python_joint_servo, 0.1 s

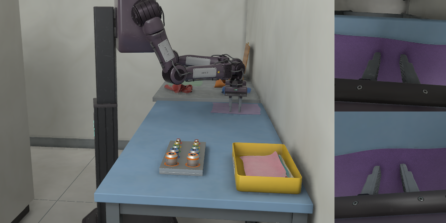R joints 22 -7 -17 70 1 -93 -52, 544 -69 15, 0 0 -100, -94 34 0, 34. L joints 33 -7 -10 54 -4 -88 -94, 605 101 15, 0 -1 -100, 94 -34 0, 34. Torso joints 844. Base. Camera -174 -2020 493, 18 96 -23, 98 -18 0
right.servo_j([0.381, -0.122, -0.301, 1.229, 0.010, -1.628, -0.912])
right.gripper.move(0.034)
left.servo_j([0.584, -0.123, -0.181, 0.947, -0.064, -1.536, -1.632])
left.gripper.move(0.034)
torso.move(0.844)
base.move(0.000, 0.000, 0.000)

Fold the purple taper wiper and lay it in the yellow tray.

right.servo_j([0.381, -0.123, -0.299, 1.217, 0.009, -1.616, -0.913])
left.servo_j([0.588, -0.122, -0.181, 0.929, -0.065, -1.520, -1.631])
